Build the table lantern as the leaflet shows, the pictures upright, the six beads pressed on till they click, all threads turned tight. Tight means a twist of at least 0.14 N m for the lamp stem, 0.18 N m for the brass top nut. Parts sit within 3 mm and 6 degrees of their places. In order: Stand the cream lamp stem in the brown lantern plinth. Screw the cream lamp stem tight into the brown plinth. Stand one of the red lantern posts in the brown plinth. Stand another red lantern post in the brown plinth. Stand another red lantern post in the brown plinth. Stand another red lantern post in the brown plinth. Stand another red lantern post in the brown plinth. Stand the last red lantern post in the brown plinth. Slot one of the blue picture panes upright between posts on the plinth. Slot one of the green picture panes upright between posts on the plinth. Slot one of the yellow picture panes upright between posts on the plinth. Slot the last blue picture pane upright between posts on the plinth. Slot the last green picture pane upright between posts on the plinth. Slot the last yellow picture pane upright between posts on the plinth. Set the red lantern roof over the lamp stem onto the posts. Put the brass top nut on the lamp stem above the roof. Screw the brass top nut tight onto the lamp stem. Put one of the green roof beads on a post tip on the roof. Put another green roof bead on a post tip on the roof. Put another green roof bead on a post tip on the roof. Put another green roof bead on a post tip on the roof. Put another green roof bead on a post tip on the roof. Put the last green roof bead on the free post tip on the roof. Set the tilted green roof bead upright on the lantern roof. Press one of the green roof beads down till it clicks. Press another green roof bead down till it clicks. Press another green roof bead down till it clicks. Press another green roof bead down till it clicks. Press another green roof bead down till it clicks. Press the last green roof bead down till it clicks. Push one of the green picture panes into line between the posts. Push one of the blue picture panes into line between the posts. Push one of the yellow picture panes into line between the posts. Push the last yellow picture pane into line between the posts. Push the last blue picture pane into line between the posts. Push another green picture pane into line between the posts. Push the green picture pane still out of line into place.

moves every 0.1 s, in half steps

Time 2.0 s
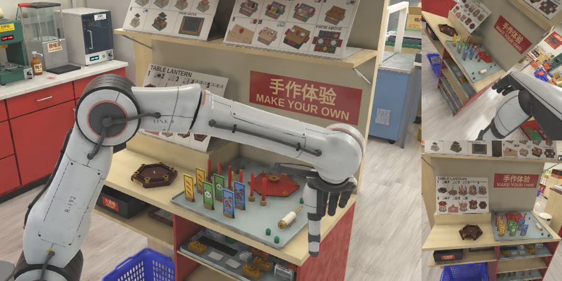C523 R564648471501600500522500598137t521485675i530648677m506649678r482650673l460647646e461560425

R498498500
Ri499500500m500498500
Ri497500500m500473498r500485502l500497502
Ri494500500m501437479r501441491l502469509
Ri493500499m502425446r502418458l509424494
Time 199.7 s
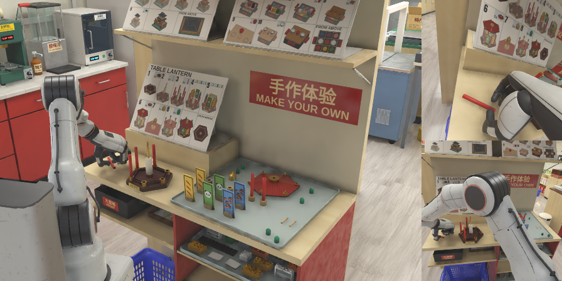C523 R401703664493598519592499540010t524545655i525589657m509562605r486557594l470556585e399592547

R503498496513500507500
R503498496515500505500
R501496496515502505500
R501498496513502507500
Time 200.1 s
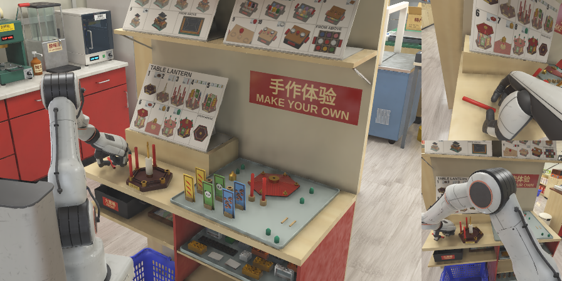C523 R401703665489595529592499539010t524545655i525589657m509562605r486557594l470556585e400589544

R501498496513502507500
R503498494513502507500
R503498494513500507500
R503498494513500505500
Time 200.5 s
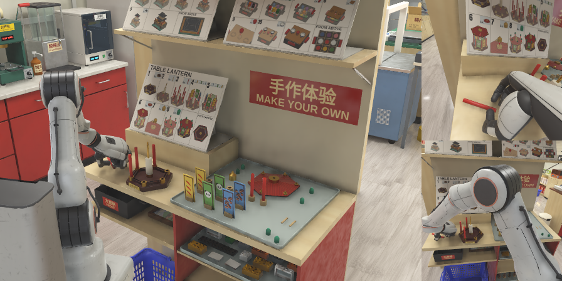C523 R401703665484591539592499538010t524545655i525589657m509562605r486557594l470556585e401587541

R503498496513502505500
R501498496513502507500
R501498496509502504500
R501498496506500503500
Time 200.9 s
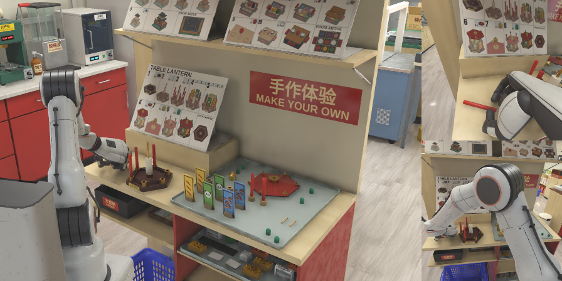C523 R400703665482587546593499537010t524545655i525589657m509562605r486557594l470556585e402586540

hold
R502496498
R502496498
hold
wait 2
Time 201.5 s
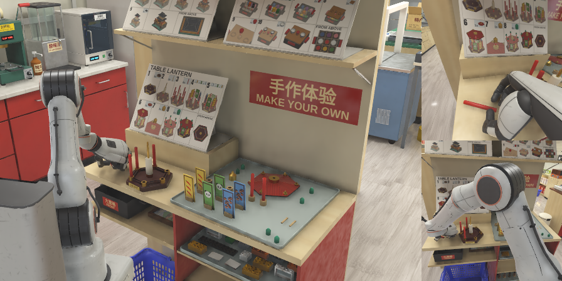C523 R400703665481587546593500538010t524545655i525589657m509562605r486557594l470556585e402586539

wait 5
R501502496
R501504496
R500504498
R500502498
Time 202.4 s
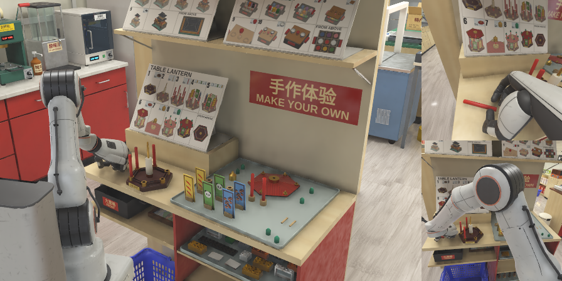C523 R400704664481587546593500538010t524545655i525589657m509562605r486557594l470556585e402586540

R500502498
R503502496
R503502496
R501502496
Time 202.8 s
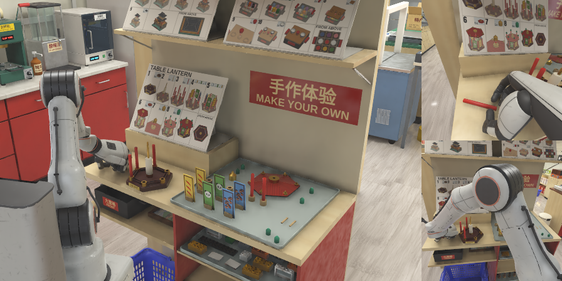C523 R400705664481587546593500538010t524545655i525589657m509562605r486557594l470556585e402587540

R500504498
R500504498
R500502498
R501502496
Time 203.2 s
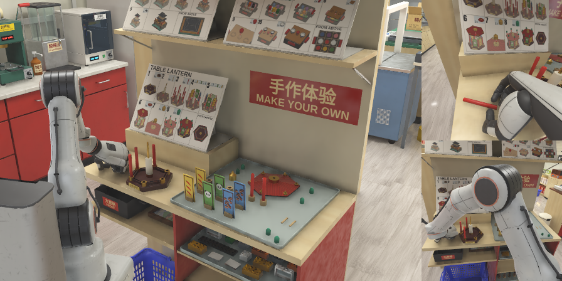C523 R400706664481587546593500538010t524545655i525589657m509562605r486557594l470556585e401587541

R501504496
hold
R502498498
hold
Ri499500500
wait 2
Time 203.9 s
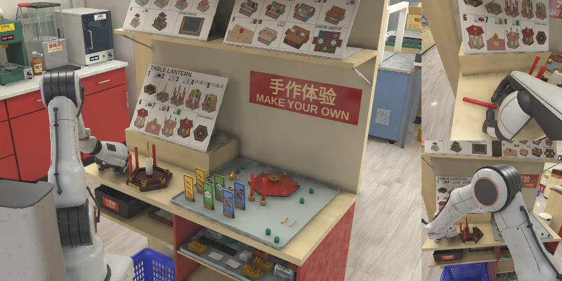C523 R400706664481587546593500538010t525544655i525589657m509562605r486557594l470556585e401587541

hold
Rt500504500i501496500
Rt500505500i501495500
Ri501495500
R500500498t499503500i500495500
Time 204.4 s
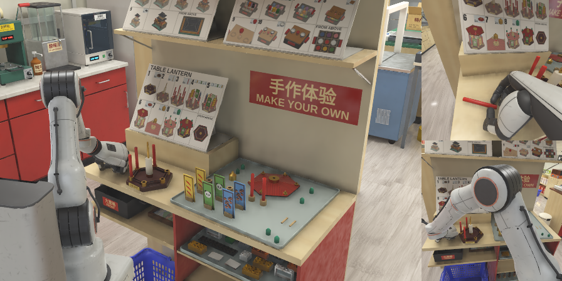C523 R400706664481587546593500538003t525549655i526584657m509562605r486557594l470556585e401587541

Ri500495500
Rt499503500i500495500
Rt500503500i501495500
Rt500504500i500498500
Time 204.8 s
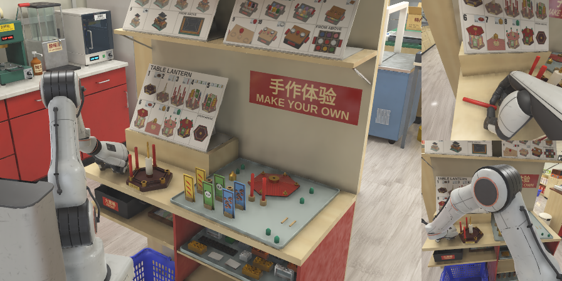C523 R400706664481587546593500538000t525551655i526579657m509562605r486557594l470556585e401587541

Rt500500499i500498498
Rt500502498i500497497m500500496r500500496l501500497
Rl501501496
Rt500503499i501496499m500500495r500500496
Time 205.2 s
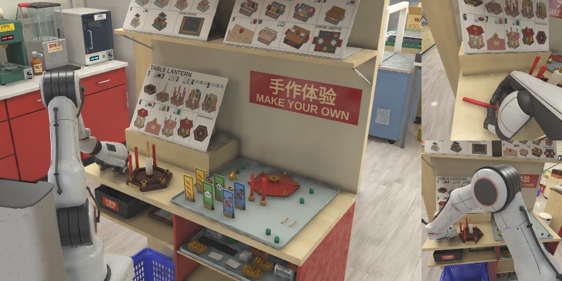C523 R400707664481587546593500538000t525551654i526578656m509562601r486557590l470556581e401587541

Ri500497500m500500495r500500496l501501496
Ri500498500r500500496l500500497
Rm500500496r500501496l500500497
R502496498i501497499m500500496l500501497
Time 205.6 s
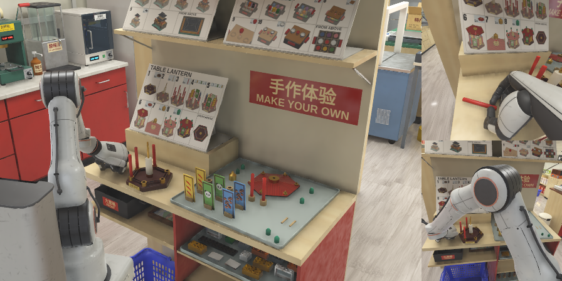C523 R400706664481587546593500538000t525551654i526578657m509562596r486558585l470557577e401587541

R502490498m500501496r499501497
R500482498r499502498l500501498
R500478498i500499499m500500501r499501500l501500500
R500480498r500501501l501499501
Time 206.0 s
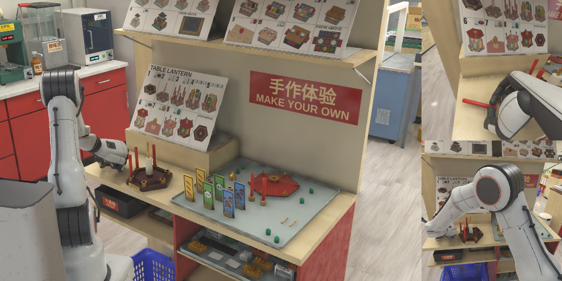C523 R400703664481587546593500538000t525551654i526578657m509562594r486559583l470558576e402586540

Rm500500503r500500502l501499502
Ri500498499
hold
hold
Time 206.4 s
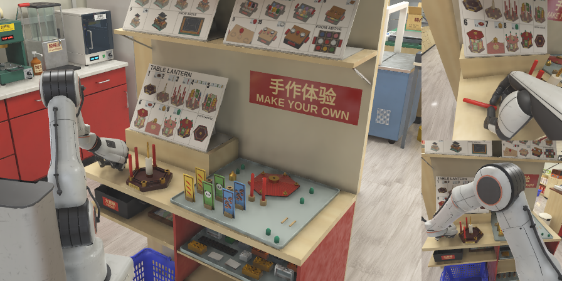C523 R400703664481587546593500538000t525552654i526578657m509563596r486559585l470557577e402586539

R503490496i500497499
R503482496t501504499i501496499m500500499r500501499l500500499
R502478498m500500497r500501498l500501498
R500480498i501496498m500501496r500501497l500501497
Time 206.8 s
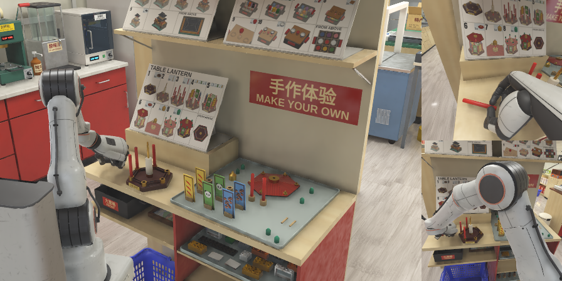C523 R400700664481587546593500538000t525552655i527578657m510563594r486560584l469558576e402585538

R500486498r500501497
hold
hold
R502478498
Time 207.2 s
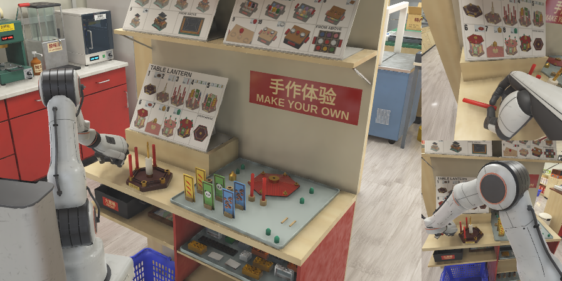C523 R400698664481587546593500538000t525552655i526578657m510564592r486560581l469558574e402585537

R500452498
R500424498t501505498m500500498r499501499l500501499
R502406498
R505398497498504502500t501506498i501495498r500501499
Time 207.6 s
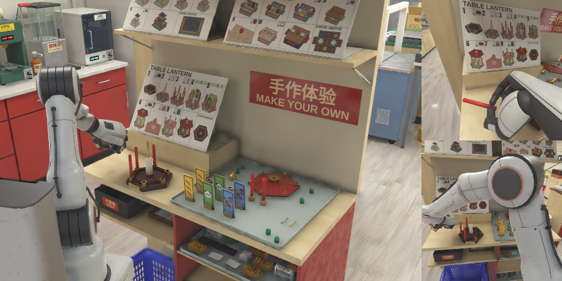C523 R400681664482587546593500537000t525552655i526578657m510564590r485561581l469559573e404581530

R507400495497510504500t501505498r500500499
R512424492497520507500t501506497i501494497l501500499
R516446489493530513500t501507497
R519460487493534515500t501508496i501493496
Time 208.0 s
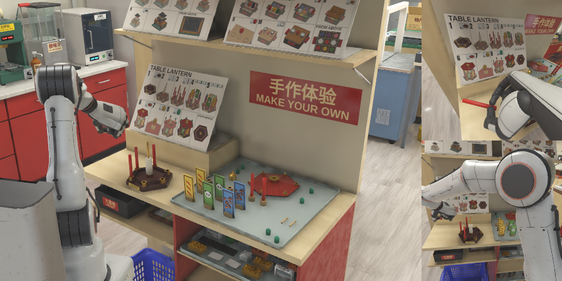C523 R403665663483587547598508520000t525552655i527578657m510563590r486561580l469559572e405579526

R519466485493534515500t501509496i501492496m500501499r500501499
R519468485493534515500i501491495
R521470486491534515500
R521472486491534515500
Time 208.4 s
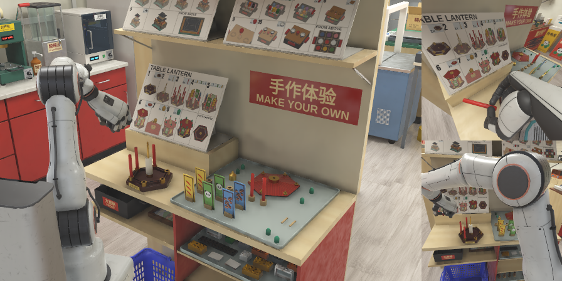C523 R407659660485588546598520494000t524552655i526578657m510564589r486561579l469559572e405580528

R519476485491534517500t502510495
R519478483491534517500
R519484483493532515500
R519488483493532515500
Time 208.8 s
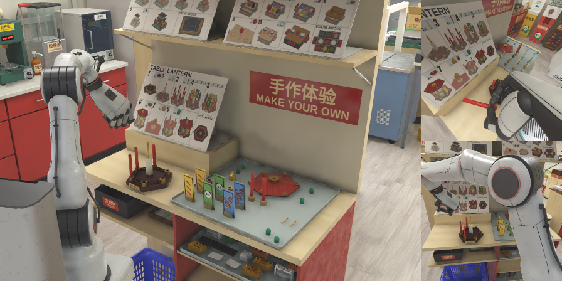C523 R411654656486588545590530469000t524552655i526578657m510564589r486561579l469559572e406582532

R519492483491534517500
R521498484490534519500
R521500484492532519500
R522500482493532517500
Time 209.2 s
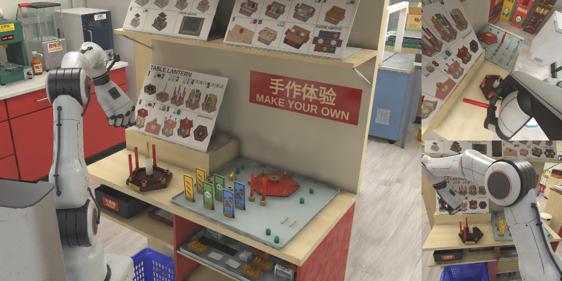C523 R415654653484589543574539446000t524552655i526578657m510564589r486561579l469559572e408584536

R520498481490532519500
R520498481490530519500
R522500482492530519500
R522498482492532521500
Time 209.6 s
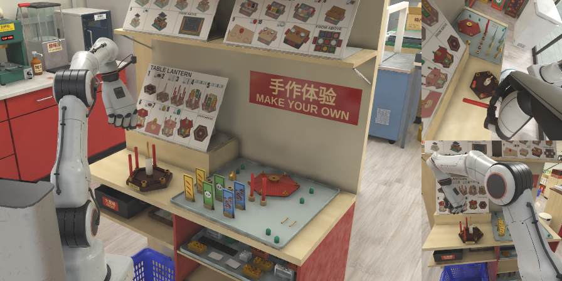C523 R419654649482589542553545428000t524552655i526578657m510564589r486561579l469559572e411586540

R523498484492530521500
R523500484492530521500
R522500482492530521500
R524500482494528521500
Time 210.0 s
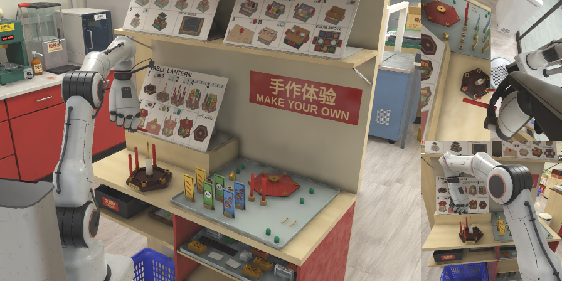C523 R424654646477588541527546416000t524552655i526578657m510564589r486561579l469559572e416588543

R525498484494528523500
R525498484494528523500
R525500484494528523500
R525500484494528523500
